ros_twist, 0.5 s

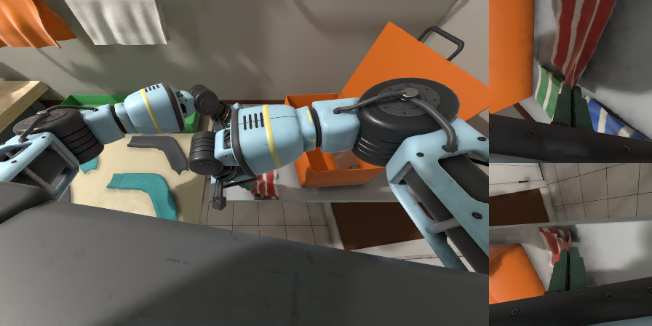R 392 29 844, 14 -43 -89, -17 88 -45, 2. L 607 71 846, 24 -57 -79, -14 78 -61, 2. Base. Head 9 57. Camera 181 11 1302, 53 9 -84, 16 -99 0

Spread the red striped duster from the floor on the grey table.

right_twist: {linear: {x: -0.008, y: 0.046, z: -0.045}, angular: {x: -0.04, y: 0.00, z: 0.00}}
right_gripper: {position: 0.000}
left_twist: {linear: {x: -0.008, y: 0.050, z: -0.051}, angular: {x: -0.25, y: -0.05, z: -0.01}}
left_gripper: {position: 0.000}
cmd_vel: {linear: {x: 0.000, y: 0.000}, angular: {z: 0.000}}
head: {pan: 0.00, tilt: 0.00}
